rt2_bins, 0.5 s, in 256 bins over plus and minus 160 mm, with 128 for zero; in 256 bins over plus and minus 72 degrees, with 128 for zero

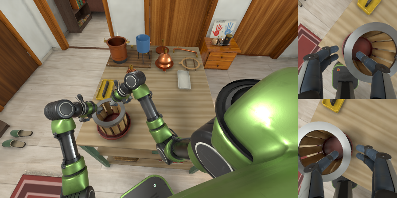R 561 -144 966, 34 -1 -94, -3 -100 0, 43, tips 0 -31 145, 12 30 146, -12 29 147. L 565 23 965, 34 -1 -94, -3 -100 0, 43, tips 0 31 146, 12 -30 146, -12 -30 147. Base. Head -32 53. Camera 97 -40 1594, 51 -32 -80, -53 -85 0

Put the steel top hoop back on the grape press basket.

0 128 76 131 128 128 128 114 128 121 128 128 135 128 128 136 128 101 188 142 128 128 128 112 128 136 128 128 120 128 128 120 128 128 128 128 128 128
